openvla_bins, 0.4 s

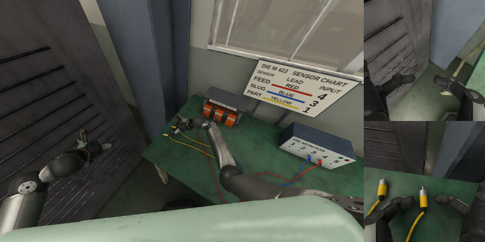R -57 40 879, -68 14 72, 36 -79 49, 32, tips 0 -26 129, 23 102 130, 0 24 131, -23 103 129. L -408 109 623, -13 -16 98, 99 -2 13, 31, tips 0 25 129, 23 -102 129, 0 -24 131, -23 -103 129. Base. Camera 719, 0 -63 -77

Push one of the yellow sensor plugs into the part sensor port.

128 130 130 128 128 128 65 128 128 128 128 128 128 128 128 128 128 128 128 128 128 128 128 128 128 64 128 128 128 128 128 128 128 128 128 128 128 128 128 128 128
